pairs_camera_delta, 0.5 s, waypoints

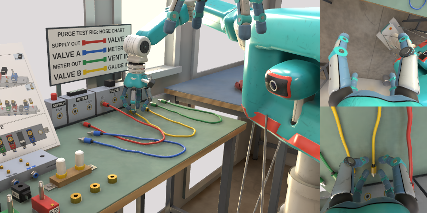R -84 4 1158, -4 95 30, -99 -8 12, 34, tips 0 -24 123, 24 0 123, 0 24 123, -24 0 123. L 82 -116 481, -3 95 31, -31 -30 90, 126, tips 0 73 123, 73 0 123, 0 -73 123, -73 0 123. Base. Camera 392, 3 -95 -31

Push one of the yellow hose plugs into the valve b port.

R: position x=+0 y=+12 z=+4 rotation rx=+0.0 ry=+0.5 rz=+0.1 thumb thumb_x=+0 thumb_y=+0 thumb_z=+0 index index_x=+0 index_y=+0 index_z=+0 middle middle_x=+0 middle_y=+0 middle_z=+0 ring ring_x=+0 ring_y=+0 ring_z=+0 | L: position x=+0 y=+0 z=+0 | base forward=+0 left=+0 turn_left=+0.0
